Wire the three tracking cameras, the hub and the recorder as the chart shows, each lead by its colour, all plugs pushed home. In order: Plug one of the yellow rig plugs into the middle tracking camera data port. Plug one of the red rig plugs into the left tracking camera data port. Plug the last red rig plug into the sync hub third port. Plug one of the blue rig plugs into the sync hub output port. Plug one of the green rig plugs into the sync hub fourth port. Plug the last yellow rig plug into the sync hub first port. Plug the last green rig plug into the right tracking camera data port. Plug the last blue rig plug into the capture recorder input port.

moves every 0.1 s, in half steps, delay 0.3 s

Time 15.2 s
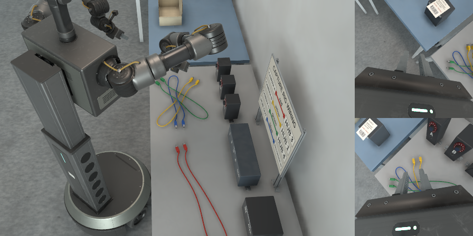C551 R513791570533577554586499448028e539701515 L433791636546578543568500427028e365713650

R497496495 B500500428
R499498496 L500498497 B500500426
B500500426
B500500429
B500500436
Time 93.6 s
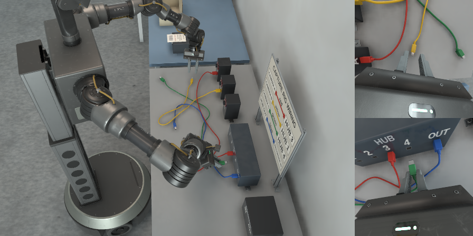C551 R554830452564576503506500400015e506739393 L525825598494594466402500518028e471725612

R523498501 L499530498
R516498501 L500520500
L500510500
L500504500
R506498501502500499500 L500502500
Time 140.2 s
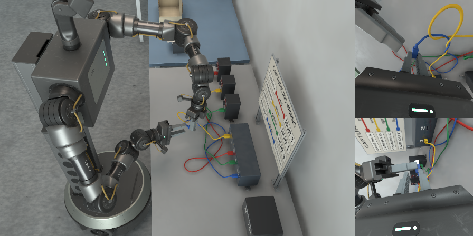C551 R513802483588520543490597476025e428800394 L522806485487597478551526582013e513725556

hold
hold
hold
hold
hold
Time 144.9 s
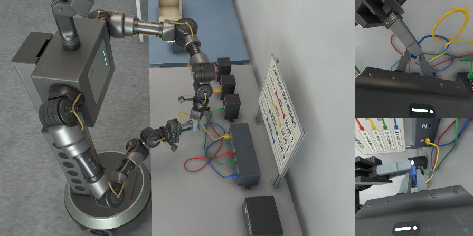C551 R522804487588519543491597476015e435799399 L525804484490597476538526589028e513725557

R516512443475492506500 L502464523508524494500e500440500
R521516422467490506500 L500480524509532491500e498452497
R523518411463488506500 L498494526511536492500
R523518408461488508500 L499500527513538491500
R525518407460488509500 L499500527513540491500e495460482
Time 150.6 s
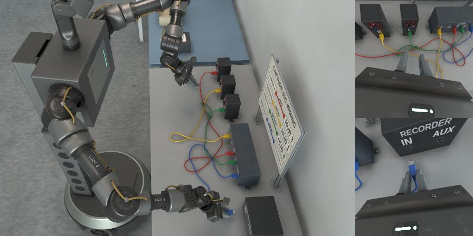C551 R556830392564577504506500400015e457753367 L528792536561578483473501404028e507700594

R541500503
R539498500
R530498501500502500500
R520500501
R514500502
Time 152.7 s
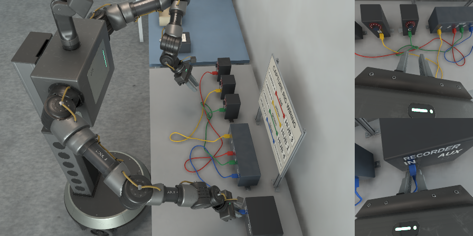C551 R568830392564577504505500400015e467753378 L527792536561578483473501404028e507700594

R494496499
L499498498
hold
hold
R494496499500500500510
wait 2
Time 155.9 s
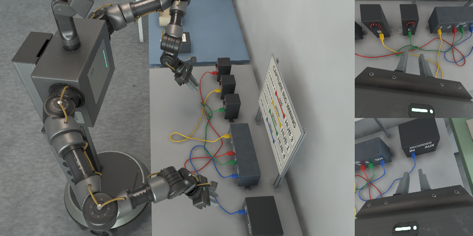C551 R541796391564577504505500400025e445736354 L528792536561578483473501404028e507700594

hold
hold
hold
hold
hold
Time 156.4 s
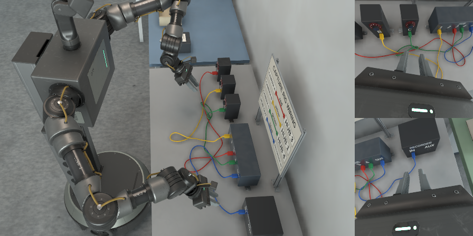C551 R541796391564577504505500400025e445736354 L528792536561578483473501404028e507700594

done
